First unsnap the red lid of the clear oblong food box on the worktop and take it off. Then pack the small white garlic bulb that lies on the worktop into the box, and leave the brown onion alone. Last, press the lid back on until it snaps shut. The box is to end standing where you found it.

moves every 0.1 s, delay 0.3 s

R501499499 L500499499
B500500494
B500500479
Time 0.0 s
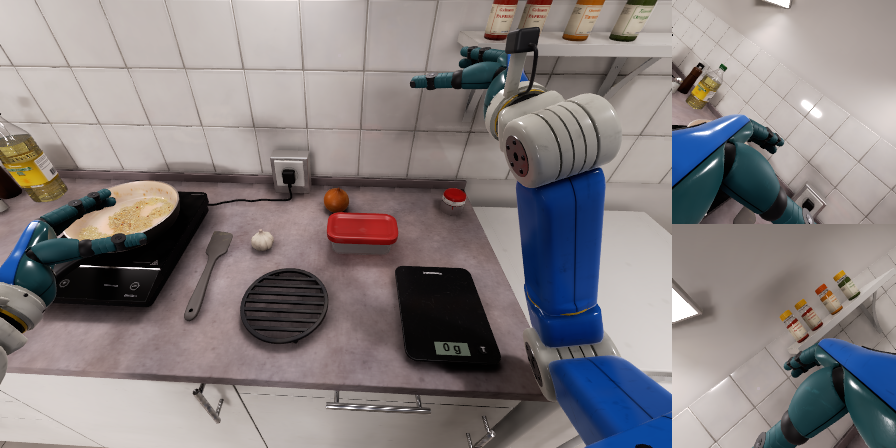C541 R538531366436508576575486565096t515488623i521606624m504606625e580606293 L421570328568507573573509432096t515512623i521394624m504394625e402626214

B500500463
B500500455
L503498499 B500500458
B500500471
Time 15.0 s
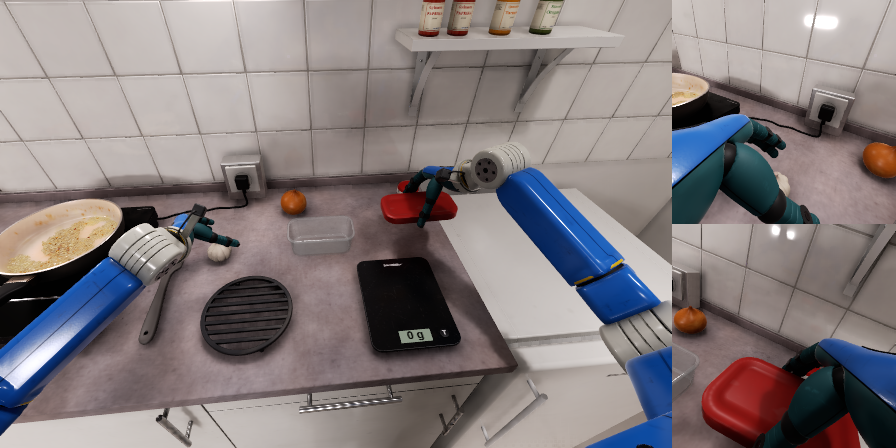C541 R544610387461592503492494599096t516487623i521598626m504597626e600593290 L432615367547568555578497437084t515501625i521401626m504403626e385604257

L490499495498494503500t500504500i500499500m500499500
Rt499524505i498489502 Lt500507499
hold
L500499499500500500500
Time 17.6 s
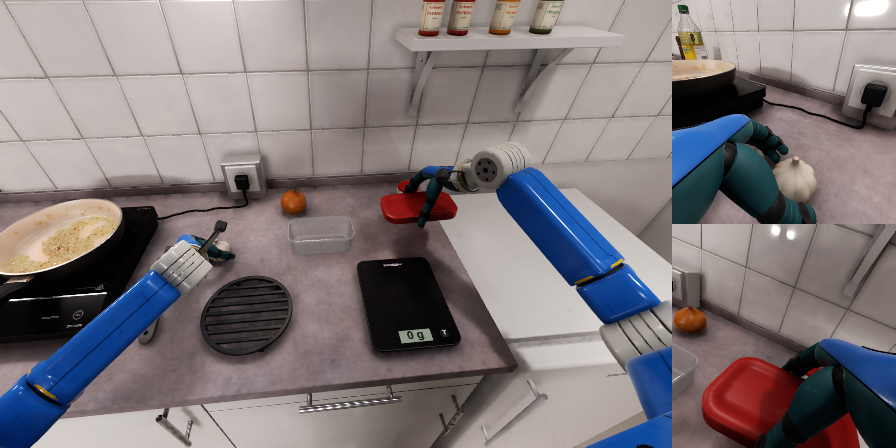C541 R544610387461592503492494599096t515487623i521599626m504597626e600593290 L426632372530574560590500455067t515494624i521412626m504412625e392610260

Rt500523505i499489501m501482499 Lt500496500i500504500m500505500
Lt500496500i500505500m500505500
Lt500496500i500505500m500505500
Lt500501500i500505500m500501500
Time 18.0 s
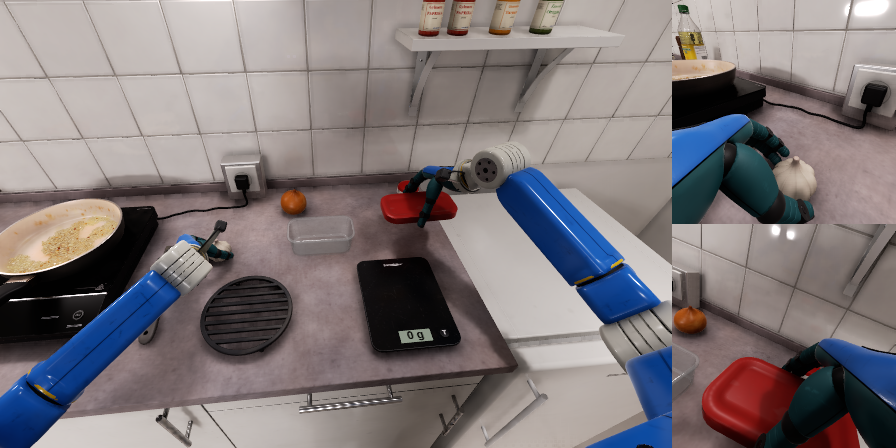C541 R544610387461592503492494599096t515487623i521599626m504597626e600593290 L426632372530574560590500456057t515490624i521417626m504419625e392610260

Li500505500
Li500506500m500499500
Lt500494500i500502500m500502500
Lt501486499i500505499m500505499
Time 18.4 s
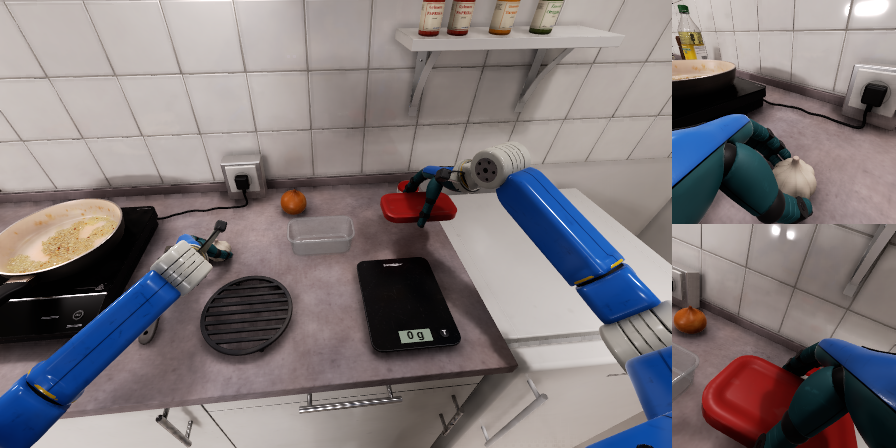C541 R544610387461592503492494599096t515487623i521598625m505597626e600593290 L426632372530574560590500456050t515488625i521422626m504422626e392610260

Lt501478497i500510498m500507498
Li500512497
Rt501523505m500482499 Lt501479496i500514497m500509498
hold
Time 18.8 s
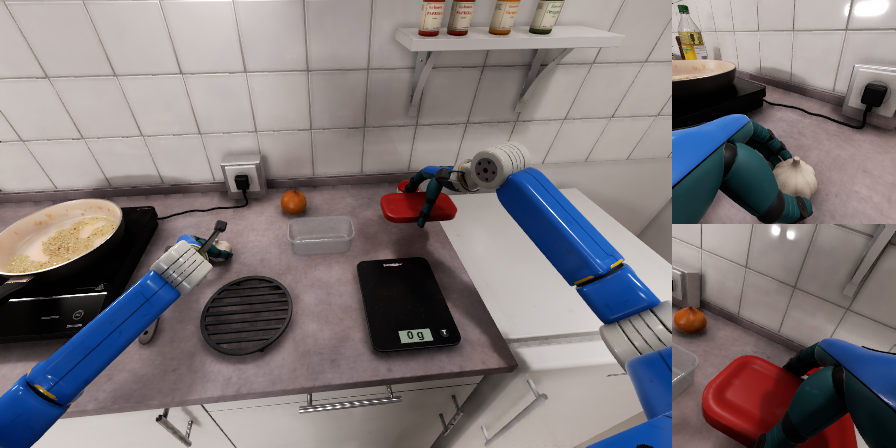C541 R544610387461592503492494599096t515487623i521598625m505597626e600593290 L426632372530574560590500455048t515487625i521424626m504423625e392610260

hold
hold
hold
L501487500
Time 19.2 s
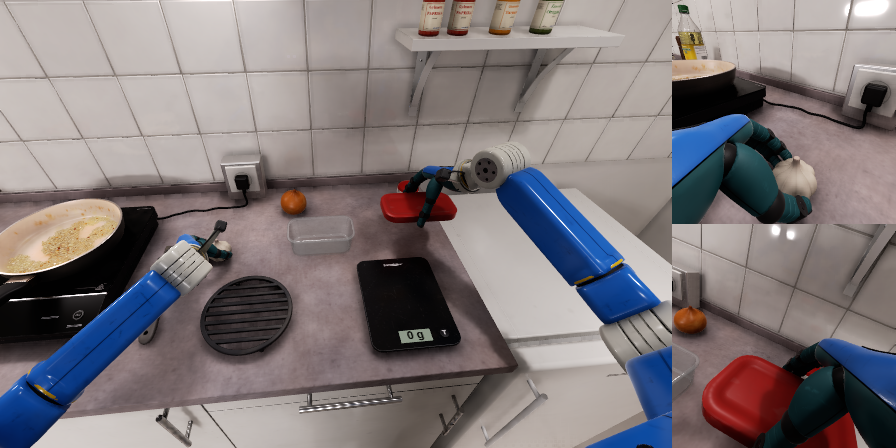C541 R544610387461592503492494599096t516487623i521598625m504597626e600593290 L426632372530574560590500456047t515486624i521425625m504424625e392610260

L503474500499499500500
L506461501498497500500e501487520
L511455501497496501500e505484527
L523457503496495501500e516486534
Rt499522505 L536467505496494501500e528490539
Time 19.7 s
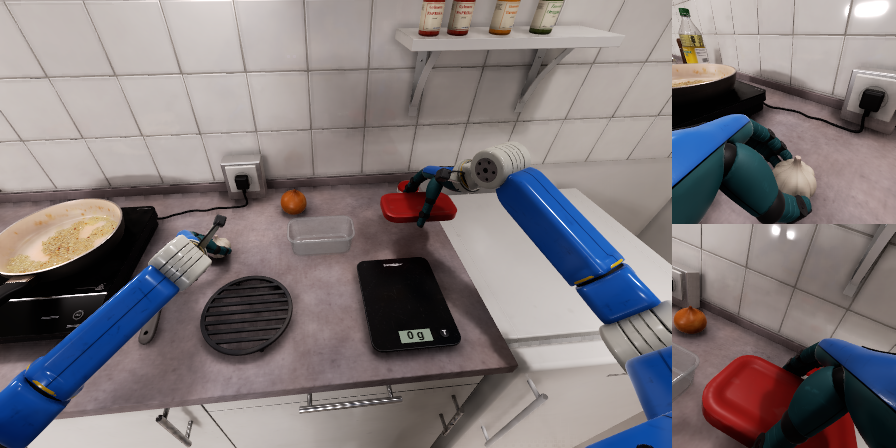C541 R544610387461592503492494599096t516487623i521598625m504597626e600593290 L427628372529575560590500456046t515486624i522426625m504424625e392609262

L546481507496494502500e537493540
L552492508495494502500e543494537
L554498509496494501500e547494534
L554499508496494501500e549492530
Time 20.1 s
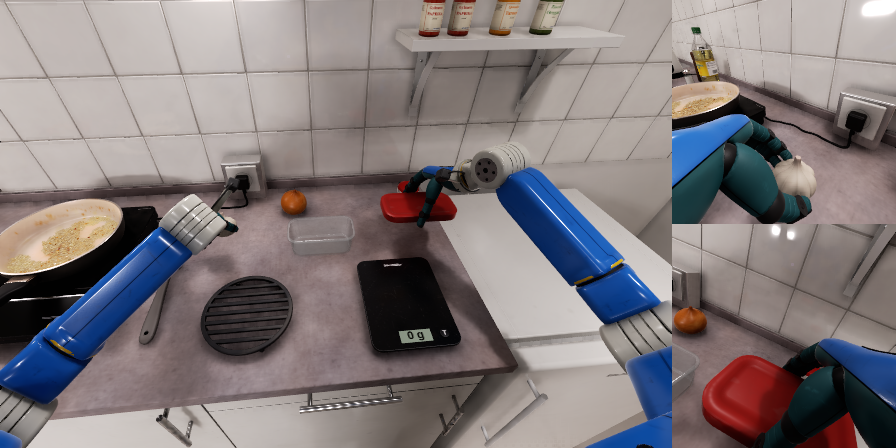C541 R544610387462592503492493599096t516487623i521598625m504597626e601593290 L436612373525578558593499463046t515486624i522426625m503424625e398603275

L553500507496495502500e551491527
L553500508496495502500e552487524
Rt498522505i499490502 L553501508496494501500
L552499508496494501500
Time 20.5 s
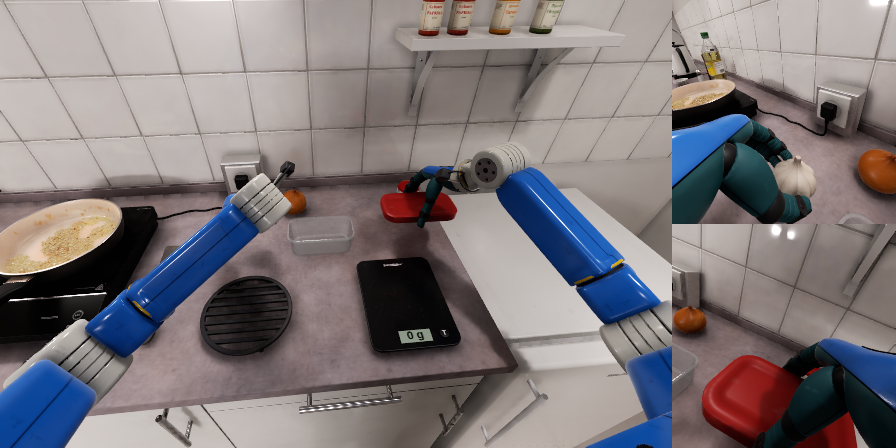C541 R544610387462592503492494599096t516486622i521598625m504597626e600593290 L457611377518582555596499471046t515486624i522426625m503424625e416600288

L544499506497496501500
L533499504498497501500
L518499501
R498498498
